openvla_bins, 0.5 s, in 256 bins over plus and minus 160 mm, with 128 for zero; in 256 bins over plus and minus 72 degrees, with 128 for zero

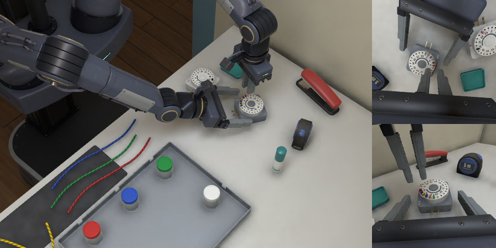R 149 -46 1406, 90 1 44, 26 80 -55, 98. L 168 -102 1388, -1 57 82, -50 -72 49, 14. Camera 1966, 0 -57 -82

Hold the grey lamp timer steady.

129 132 135 128 128 128 227 128 133 135 128 128 128 33
